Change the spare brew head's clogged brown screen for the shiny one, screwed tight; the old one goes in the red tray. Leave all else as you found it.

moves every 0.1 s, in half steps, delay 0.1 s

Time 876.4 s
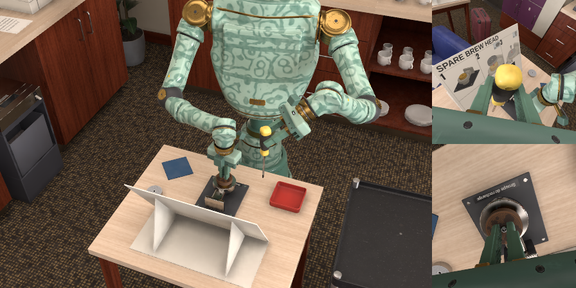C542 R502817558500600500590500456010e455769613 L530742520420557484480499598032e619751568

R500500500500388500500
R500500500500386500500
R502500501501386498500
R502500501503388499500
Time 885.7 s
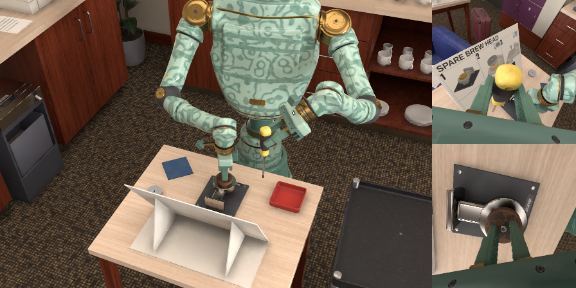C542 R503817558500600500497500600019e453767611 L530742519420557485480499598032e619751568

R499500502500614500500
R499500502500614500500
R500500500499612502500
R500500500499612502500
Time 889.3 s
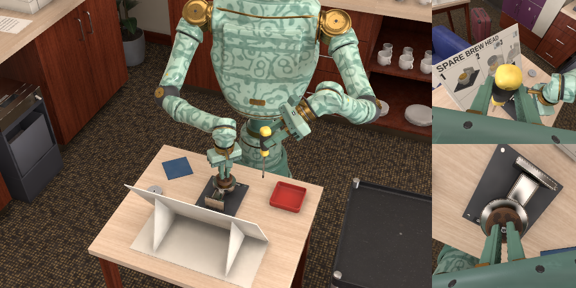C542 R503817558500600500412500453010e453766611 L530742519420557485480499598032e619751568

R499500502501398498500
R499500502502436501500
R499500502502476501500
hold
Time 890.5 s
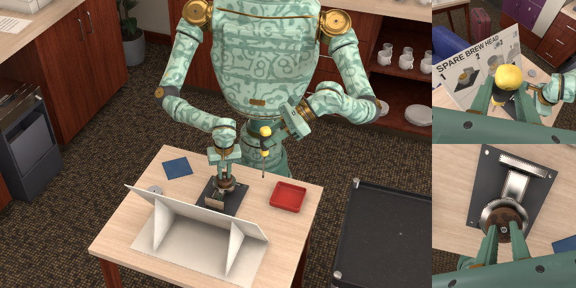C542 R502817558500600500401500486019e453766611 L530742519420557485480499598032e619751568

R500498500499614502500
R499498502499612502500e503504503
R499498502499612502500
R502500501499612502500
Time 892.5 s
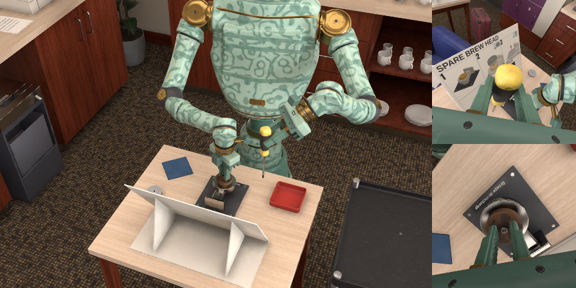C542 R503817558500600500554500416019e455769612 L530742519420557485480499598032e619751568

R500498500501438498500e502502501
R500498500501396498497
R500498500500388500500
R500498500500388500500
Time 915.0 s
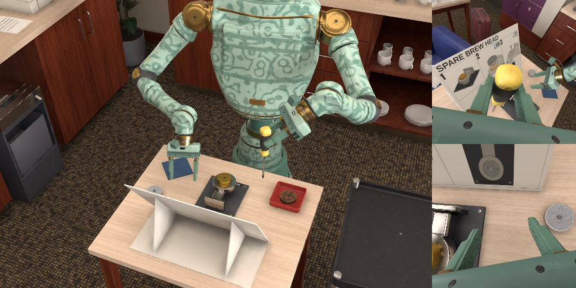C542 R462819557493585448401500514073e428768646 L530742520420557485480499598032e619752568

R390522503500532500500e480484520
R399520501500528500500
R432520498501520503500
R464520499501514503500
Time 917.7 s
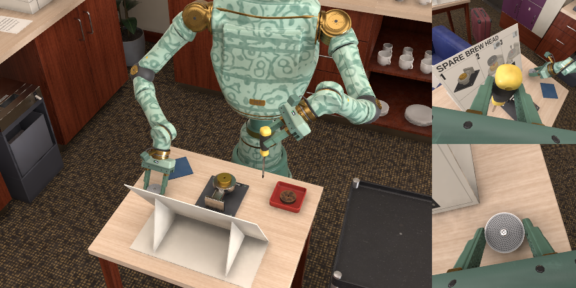C542 R438832557480585451408500539057e426767650 L530742519420557485480499598032e619752568

R574440496500472500500
R592442494500470500500
R601448493501468498500
R605454494501466498500e519512471
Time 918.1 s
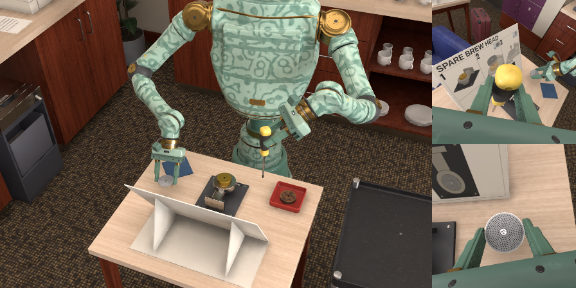C542 R452820556489585448402500521057e424765648 L530742520420557485480499598032e619752568

R609464494500466500500
R612476493500468500500
R614486498500474500500
R611490505500480500500
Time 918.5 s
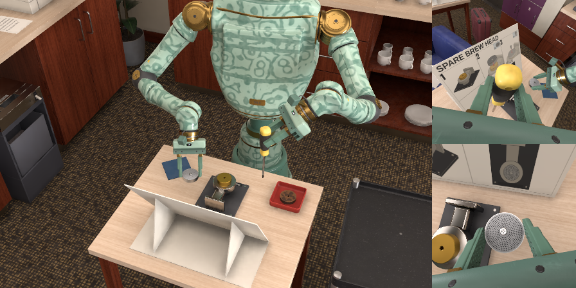C542 R475812555501585448400500497057e430768641 L530742520420557484480499598032e619751568

R607494510501484498500
R599498509501484498500
R567508508498488499500e539522487
R533516504498494499500e521514501
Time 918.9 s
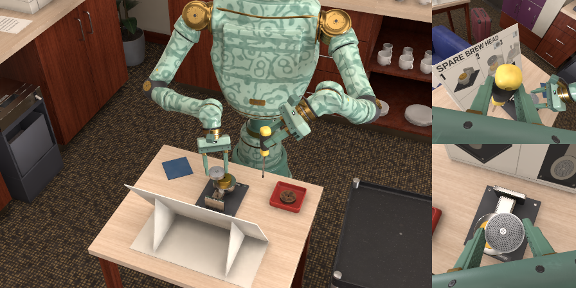C542 R496811556508585448401500485057e440774633 L530742520420557485480499598032e619751568

R511512504501496498500e507506503
hold
R499500502500500500500
hold
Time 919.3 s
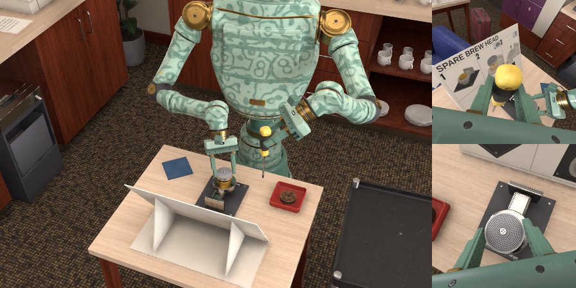C542 R502814557511585449402500480057e443776633 L530742520420557485480499598032e619752568

R500500500
hold
R500504500
R499508502
R499510502
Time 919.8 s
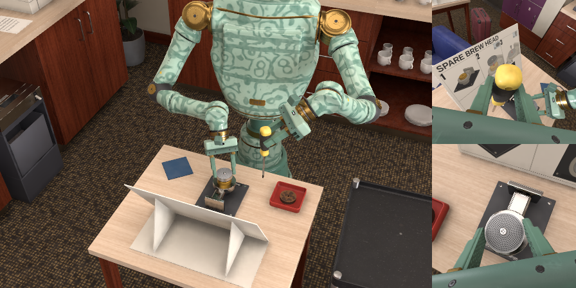C542 R502814557511585449402500480057e443776634 L530742519420557485480499598032e619752568

R499510502
R501510503
R501510503
R500512500
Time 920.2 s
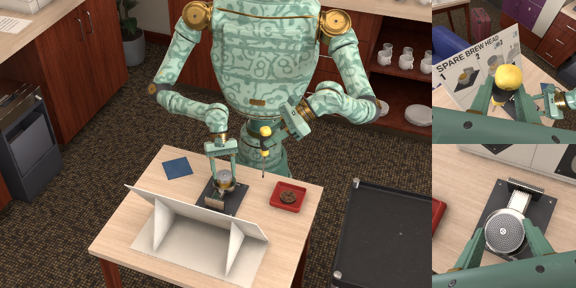C542 R502817557510585449402500480057e443776634 L530742520420557485480499598032e619752568

R499512502
R499510502
R501508503
hold
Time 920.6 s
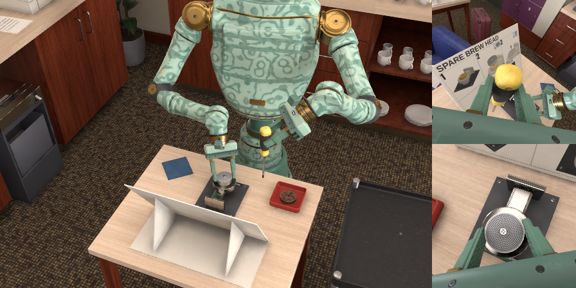C542 R502819557511585448402500480057e444777635 L530742520420557485480499598032e619752568

R500500500500500500500
hold
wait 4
R502486501500500500513
R502474501504496501490
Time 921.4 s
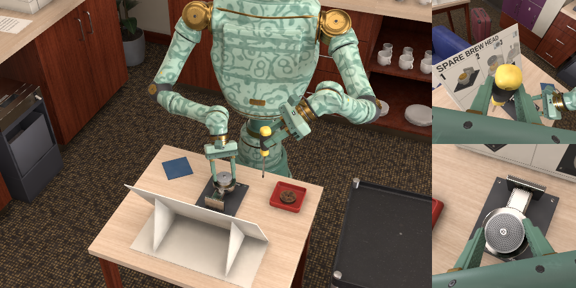C542 R502819557510585448402500480057e444777635 L530742520420557485480499598032e619752568

R501472503514472509490
R503478503525446520475
R506480502531434525500
R503482503535430526493
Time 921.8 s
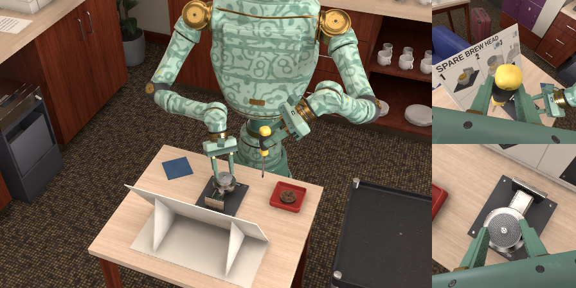C542 R502814557513590459408495461032e442772628 L530742520420557484480499598032e618752568

R500488506535432526500e520460430
R498494506535434526497
R496496505532444523500
R497496503525458518500
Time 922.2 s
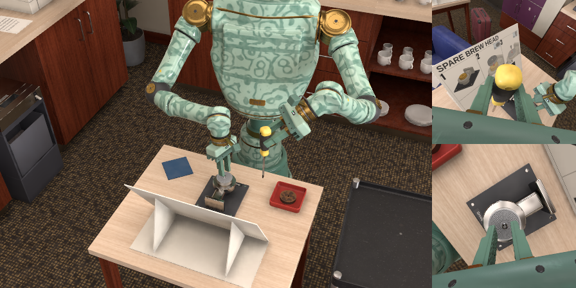C542 R503812558507599488439495421022e445764613 L530742520420557484480499598032e619751568

R497498501514476509500
hold
R499498502
hold
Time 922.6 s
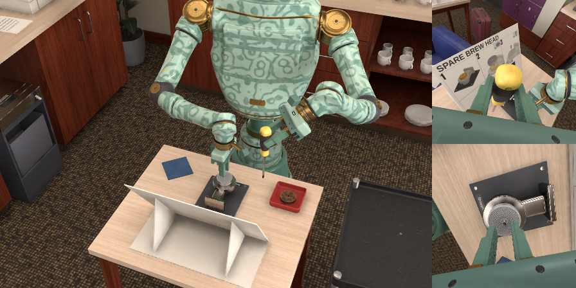C542 R502812558500600500457500410022e449760607 L531742519420557485480499598032e619751568

R502500501500500500497
R500510500
R500520500
R502522501
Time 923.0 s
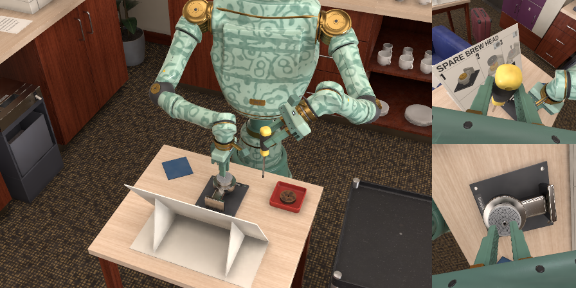C542 R503812558500600500457500410019e449760607 L531742519420557485480499598032e619751568

R502518501
R500510500
R500502500500508500489
R499500502499546502500
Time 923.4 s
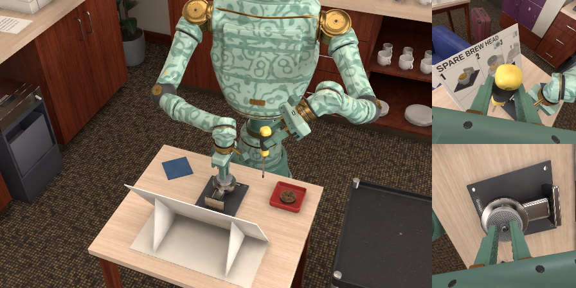C542 R503816558500600500457500410019e450762608 L530742519420557485480499598032e619751568

R501498503499586502500
R501500503499608502500e501504503
R501500503500612500497
R501500503500612500500
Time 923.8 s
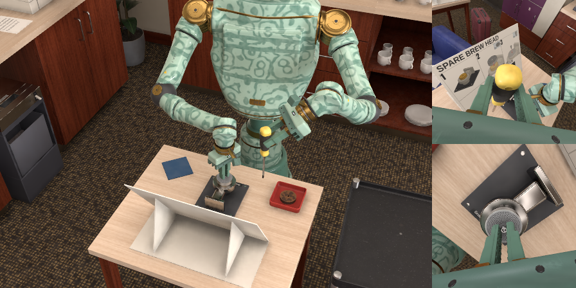C542 R503816558500600500417500445010e450762608 L530742519420557485480499598032e619752568

R501500503499614502500
R501500503499612502500
R501500503499612502500
R501500503499612502500e503504503
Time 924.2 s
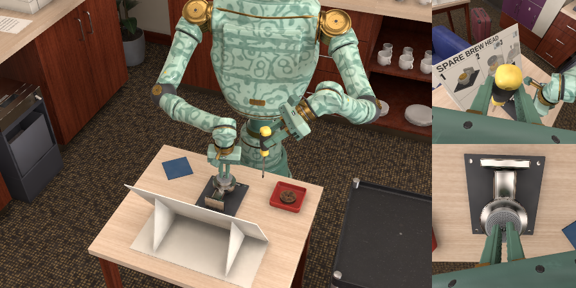C542 R503816558500600500401500515009e450762608 L530742519420557485480499598032e619752568

R501500503499612502500
R501500503500614500500
R501500503500614500500
R501500503499612502500
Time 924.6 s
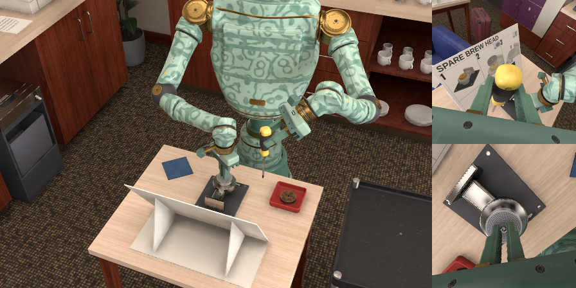C542 R502816558500600500454500589009e450762608 L530742519420557485480499598032e619751568

R502500501499612502500
R502500501500612500500e504506501
R502500501500612500500
R502500501499614502500
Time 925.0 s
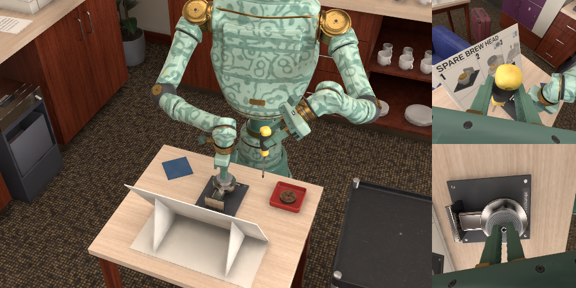C542 R502816558500600500525500597009e450762608 L530742520420557485480499598032e619752568

R502500501499614502500
R502500501497612501500
R502500501498612499500
R502500501500612500500e503504503
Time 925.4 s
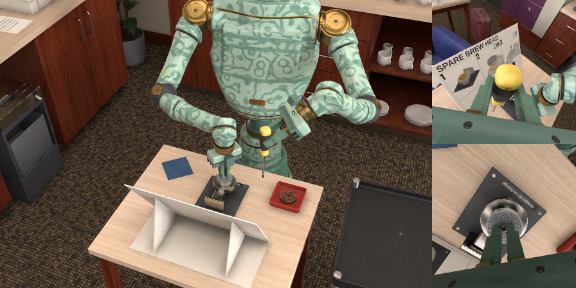C542 R503816558500600500593500537009e450762608 L530742520420557485480499598032e619752568

R502500501500614500500
R502500501499614502500
R502500501499612502500
R502500501497610501500
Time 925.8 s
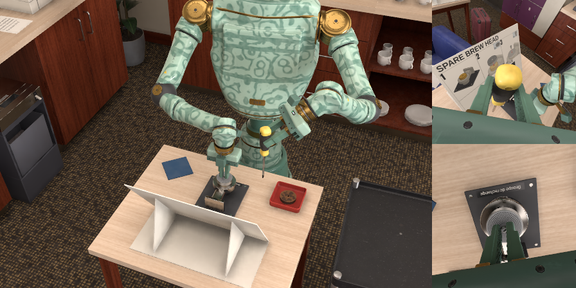C542 R503816558500600501594500465009e450762608 L530742520420557485480499598032e619751568

R502500501497596501510
R500500500500520500500e501506503
R499500502501438498500
R499500502501396498500
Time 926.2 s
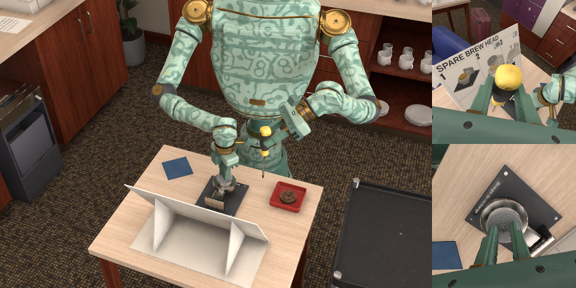C542 R503817558500600500553500415019e450762608 L530742520420557484480499598032e619752568

R500498500501386498500
R500498500501388498500
R500498500500388500500
R500500500500388500500
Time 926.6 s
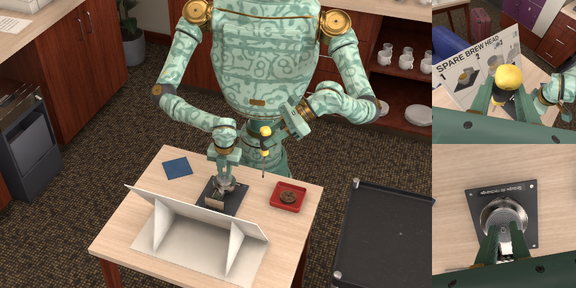C542 R503816558501600500598500479019e450762608 L530742520420557484480499598032e619752568

R500500500501388498500e503504503
R499500502501386498500
R499498502500386500500
R499498502500386500500
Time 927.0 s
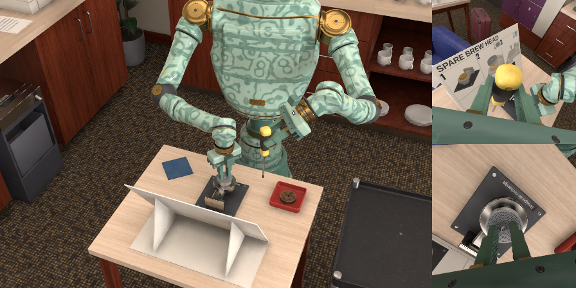C542 R503817558501600500587499549019e450762608 L530742519420557485480499598032e619751568

R502500501501388498500
R500500500501388498500e504504501
R500498500500388500500
R499498502500386500500
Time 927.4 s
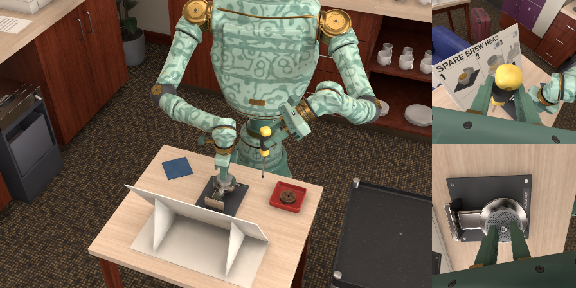C542 R503817558501600500511500599019e450762608 L530742519420557485480499598032e619751568

R501500503501386498500
R500500500501388498500
R500498500500388500500
R499498502500388500500e501504503
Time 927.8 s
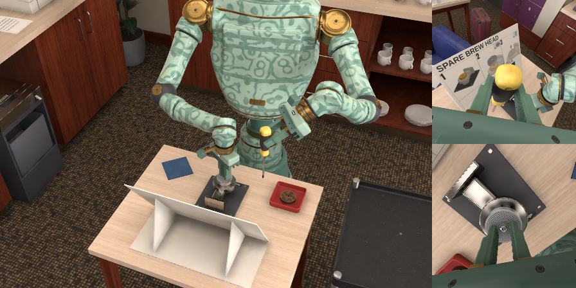C542 R503817558501600500434500575019e450762608 L530742519420557485480499598032e619751568

R499500502501388498500
R500500500501388498500
R500498500501386498500
R502498501501386498500
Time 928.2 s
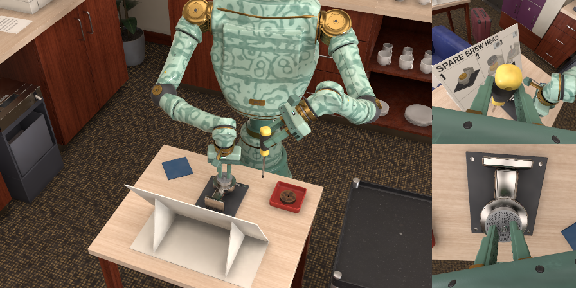C542 R503816558500600500400500501019e450762608 L530742520420557485480499598032e619752568

R499500502501388498500
R499500502501390498500e503504503
R500498500500396500500
R502498501500434500500
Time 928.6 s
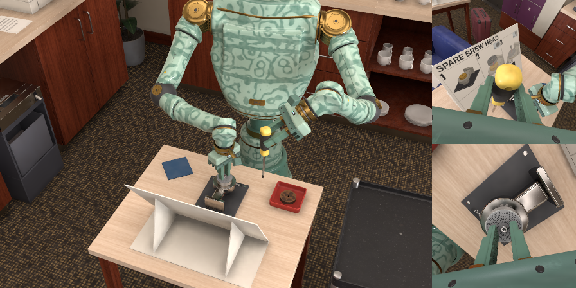C542 R503816558500600501432501426019e450762608 L530742519420557485480499598032e619751568

hold
hold
hold
R499500502500546500489
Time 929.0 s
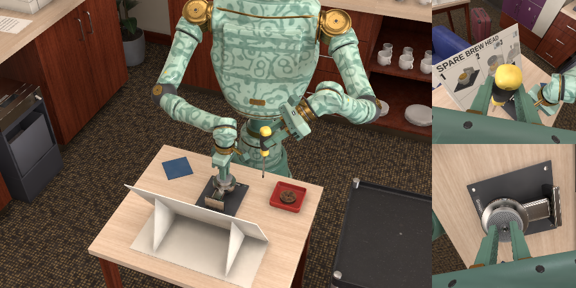C542 R503816558500600500457500410019e451762608 L530742519420557485480499598032e619751568

R499500502500592500500
R501500503500610500500
R501500503499612502500e501504503
R501500503499612502500
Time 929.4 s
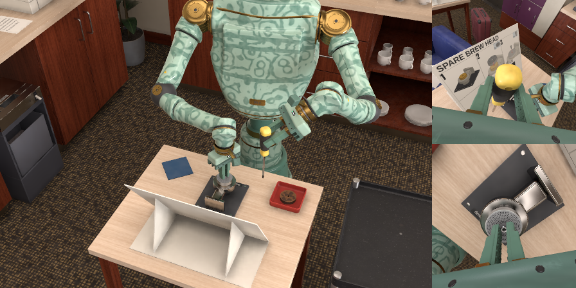C542 R503816558500600501417501445009e450762608 L530742519420557485480499598032e619751568

R501500503499612502500
R501500503499612502500
R501500503499612502500
R501500503499612502500
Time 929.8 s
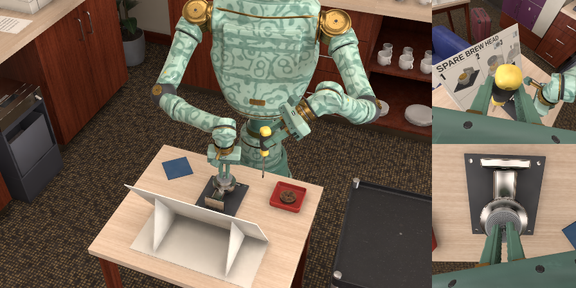C542 R503816558500600500403500525010e450762608 L530742519420557485480499598032e619751568

R501500503499614502500e503506503
R501500503499614502500
R501500503500612500500
R501500503500612500500
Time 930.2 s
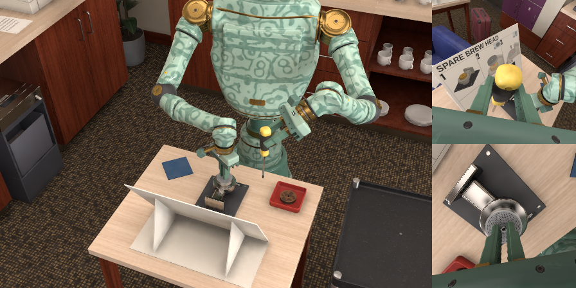C542 R502816558500600500454500589010e450762608 L530742519420557485480499598032e619752568

R502500501499612502500
R502500501499614502500
R502500501500614500500
R502500501500614500500e501506503
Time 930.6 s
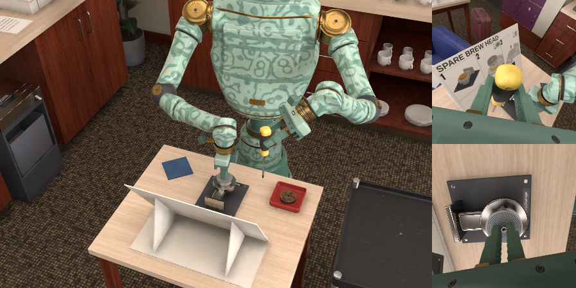C542 R503816558500600500534500594010e450762608 L530742520420557485480499598032e619751568

R502500501499612502500
R502500501497612501500
R502500501497614501500
R502500501500612500500
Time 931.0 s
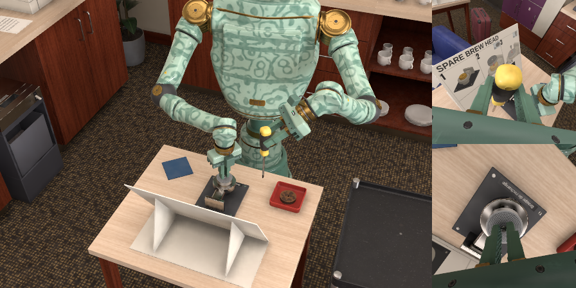C542 R503817558500600500593500537010e450762608 L530742520420557485480499598032e619752568

R502500501500612500500e503504503
R502500501497612501500
R502500501497614501500
R502500501500612500500
